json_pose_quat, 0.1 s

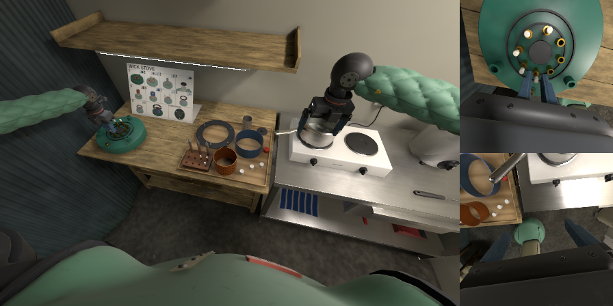R 586 -258 1125, 0 0 -100, 0 -100 0, 110. L 722 691 904, 0 0 -100, -14 -99 0, 18. Base. Camera 136 9 1556, 60 5 -80, 9 -100 0
{"right": {"position": [0.586, -0.258, 1.125], "rotation": [0.001, 1.000, 0.000, -0.001], "gripper": 0.110}, "left": {"position": [0.722, 0.691, 0.904], "rotation": [0.001, 0.998, -0.069, 0.000], "gripper": 0.018}, "base": [0.000, 0.000, 0.000]}

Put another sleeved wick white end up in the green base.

{"left": {"position": [0.723, 0.691, 0.910], "gripper": 0.021}}
